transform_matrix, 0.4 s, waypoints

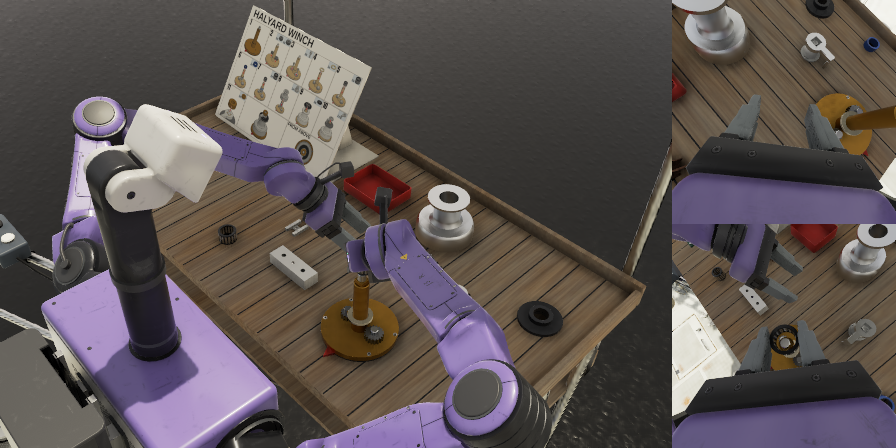R 457 22 195, 34 60 -72, 87 -49 0, 38. L 549 131 106, 47 -52 -71, -74 -67 0, 63. Base. Camera -183 -618 1070, 50 56 -66, 75 -66 1
right matrix: 0.356 0.872 0.337 0.457 0.629 -0.490 0.604 0.022 0.691 -0.003 -0.722 0.195; gripper: 0.038
left matrix: 0.482 -0.741 0.468 0.549 -0.528 -0.671 -0.520 0.131 0.700 0.004 -0.715 0.106; gripper: 0.063
base: 0.000 0.000 0.000

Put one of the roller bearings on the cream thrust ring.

right matrix: 0.350 0.872 0.342 0.454 0.624 -0.490 0.609 0.025 0.699 0.000 -0.716 0.134; gripper: 0.000
left matrix: 0.481 -0.741 0.468 0.548 -0.528 -0.671 -0.520 0.130 0.699 0.003 -0.715 0.107
